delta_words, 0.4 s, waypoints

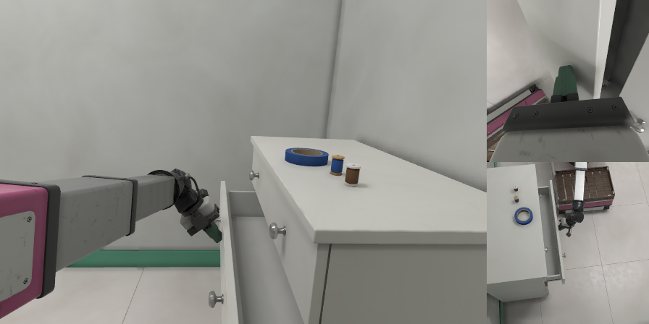R -52 403 769, 63 78 6, 77 -63 6, 0. Camera 501, 1 24 97, 100 -5 0

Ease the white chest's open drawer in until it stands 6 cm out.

R right 58 away 6 tipright 1
